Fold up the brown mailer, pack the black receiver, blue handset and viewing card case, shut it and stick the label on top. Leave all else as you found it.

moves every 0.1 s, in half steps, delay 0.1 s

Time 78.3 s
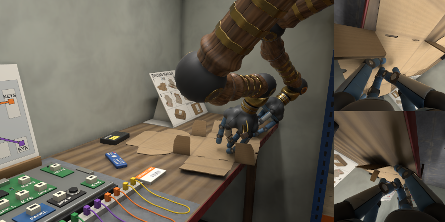C513 R592593559425565490496479402000t500527660i533501689m499535690r468504690e587485504 L554596507470586540421501438000t500475662i524496684m499466690r468496689e515520396

R497482493 Li529498507
R495480491t500500499i501511500m500499500e497486505 Li530497507
R494480487t500501500
R493482485t500501500i500511500 Li528497506
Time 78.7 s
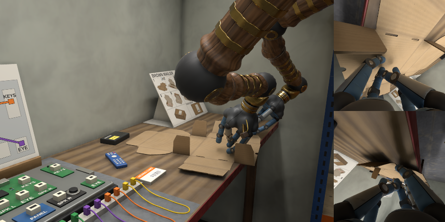C513 R592590558424564486497475403000t500529659i534503690m499536690r468504690e588483506 L554595507470586540421501438000t500475662i525496686m499466690r468496689e514519396

R492484483t500501500i500512499 Li527497506
R491486482497500503500
R492490486t500501499i504512500m500498500 Li528496506
Li529496506
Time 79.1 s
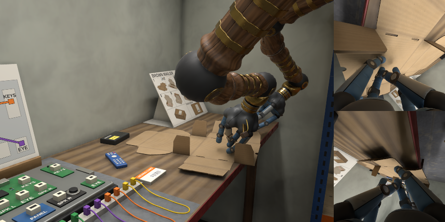C513 R592586556424564487496475403000t500529660i529504689m499537690r468504690e585481505 L554595507470586540421501438000t500475662i524496687m499466690r468496689e514519396

Ri507511501 Li531495506
Li531495505
R493500488500500500500m500496499
R487488472513496497500i508510501 Li533495505
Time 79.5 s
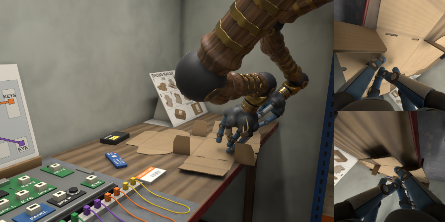C513 R591585556424563486497475403000t500529660i528506689m499538691r468504690e585481505 L554595507469587540421501438000t500475662i524496687m499466690r468496689e514519396

R483476460522492495500 Li535495505
R481478457521488494500m500498500 Li536494505
R480488459519486495500i510510501 Li537494505
R481492464519484495500m500497500 Li538495505
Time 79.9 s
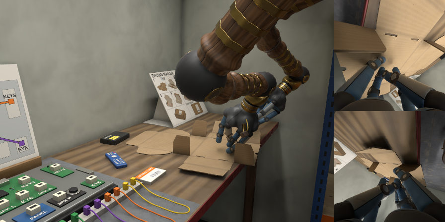C513 R590581551428569491501489401000t500529660i524506688m499537690r468504690e576478496 L554595507469586540421500438000t500475662i524495687m499466690r468496689e514519396

R483494463516482495500i515506503m500495499 Li540496505
R478488451509474498500i512505502m500494499 Li541496504
R474492436501468502500t500501499i509500502m500495499 Li542496504
R473508434498466501500i505498501m500496499 Li540496504
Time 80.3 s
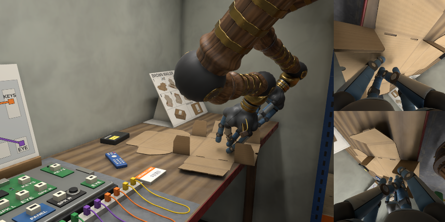C513 R585579541432572489517500401000t500528660i537514690m499537691r468504690e568478486 L554594507469586540421501438000t500475662i525494688m499466690r468496689e514519396

R477522442500468500500t500500499i502496501 Li547496503
R479532455498474501500i498499499 Li548496503
R485536466498482501500i499499500 Li547496503
R492536478500486500500t500504496i498498500m500497499 L505518496i543496503
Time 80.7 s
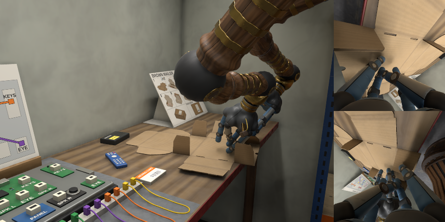C513 R580583528436572473539500408000t500527660i541511691m499536690r468504690e566484477 L554594507469586540421501438000t500475662i526494688m499466690r468496689e514519396

R496534485500490500500t500503497i497497499 Li546496503
R497524493i494496499m500498499 Li547496504
R499514496i496496499m500499500 Li549496504
Ri498496500m500499500
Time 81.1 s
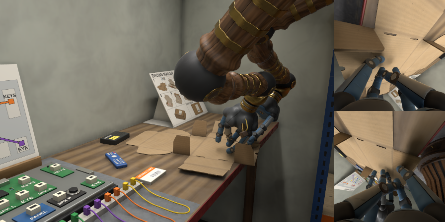C513 R579590525438572468546500411000t500528659i534508689m499536690r468504690e567489476 L554594508469586540421501438000t500475662i528495687m499466690r468496689e514519396

Ri501496500 Li547496503
Rm500499500 Li546496503
Li549496503
Ri503499501 Li548496503
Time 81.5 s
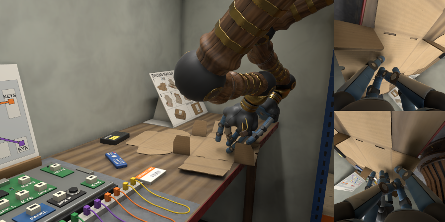C513 R579591525438572468546500411000t500528659i530504689m499537690r468504690e567489475 L554594508469586540421501438000t500475662i527495689m499466690r468496689e514519396

R501492502500502500500m500497499 Li550496502
R506464513500512500500 Li551496503
R514438530500524500500i501500501
R522440549500530500500t500503498i501501501m500498500 Li551496502
